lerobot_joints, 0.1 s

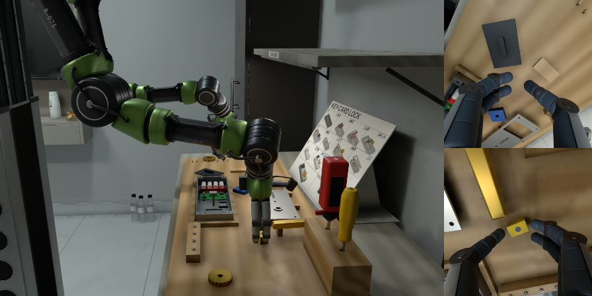R joints 12 18 65 35 -88 79, 569 -270 41, 2 -8 -100, -7 -99 8, 39, tips 0 -29 146, 12 28 147, -12 27 147. L joints -11 0 96 -29 -68 -130, 517 187 93, 0 -1 -100, 82 57 -1, 17, tips 0 18 145, 12 -16 146, -12 -17 146. Torso joints 802. Base. Camera 439 -1056 465, 5 96 -27, 100 -5 0
{"right_j1.pos": 12.0, "right_j2.pos": 18.1, "right_j3.pos": 64.9, "right_j4.pos": 35.4, "right_j5.pos": -87.8, "right_j6.pos": 78.7, "right_grip.pos": 31, "right_thumb_x.pos": 0.0, "right_thumb_y.pos": -28.8, "right_thumb_z.pos": 145.9, "right_index_x.pos": 11.5, "right_index_y.pos": 27.7, "right_index_z.pos": 146.8, "right_middle_x.pos": -11.5, "right_middle_y.pos": 27.4, "right_middle_z.pos": 147.0, "left_j1.pos": -10.9, "left_j2.pos": 0.2, "left_j3.pos": 95.8, "left_j4.pos": -29.2, "left_j5.pos": -68.4, "left_j6.pos": -130.1, "left_grip.pos": 14, "left_thumb_x.pos": 0.0, "left_thumb_y.pos": 18.0, "left_thumb_z.pos": 145.4, "left_index_x.pos": 11.5, "left_index_y.pos": -16.2, "left_index_z.pos": 146.2, "left_middle_x.pos": -11.5, "left_middle_y.pos": -16.8, "left_middle_z.pos": 146.2, "t1.pos": 802.0, "forward.pos": 0.0, "left.pos": 0.0, "turn_left.pos": 0.0}

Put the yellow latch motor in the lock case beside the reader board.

{"right_j1.pos": 12.0, "right_j2.pos": 18.2, "right_j3.pos": 64.2, "right_j4.pos": 35.4, "right_j5.pos": -87.2, "right_j6.pos": 78.4, "right_grip.pos": 31, "right_thumb_x.pos": 0.0, "right_thumb_y.pos": -28.7, "right_thumb_z.pos": 145.9, "right_index_x.pos": 11.5, "right_index_y.pos": 27.9, "right_index_z.pos": 146.8, "right_middle_x.pos": -11.5, "right_middle_y.pos": 27.5, "right_middle_z.pos": 147.3, "left_j1.pos": -10.9, "left_j2.pos": 0.2, "left_j3.pos": 95.8, "left_j4.pos": -29.2, "left_j5.pos": -68.4, "left_j6.pos": -130.1, "left_grip.pos": 14, "left_thumb_x.pos": 0.0, "left_thumb_y.pos": 18.1, "left_thumb_z.pos": 145.3, "left_index_x.pos": 11.5, "left_index_y.pos": -16.5, "left_index_z.pos": 146.3, "left_middle_x.pos": -11.5, "left_middle_y.pos": -17.4, "left_middle_z.pos": 146.2, "t1.pos": 802.1, "forward.pos": 0.0, "left.pos": 0.1, "turn_left.pos": 0.0}
